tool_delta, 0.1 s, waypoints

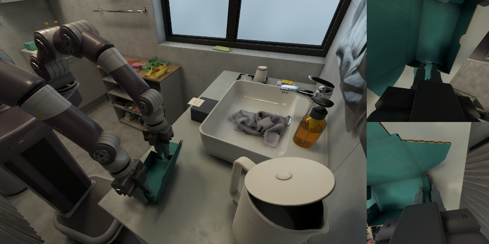R -164 529 273, 26 96 -10, -33 -1 -94, 20. L -114 508 427, 5 100 -8, -95 7 31, 17. Base. Camera 559, -5 64 76, 100 7 0

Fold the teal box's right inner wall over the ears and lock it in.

R501500500500500500499 L499502509504500501492 B500500500
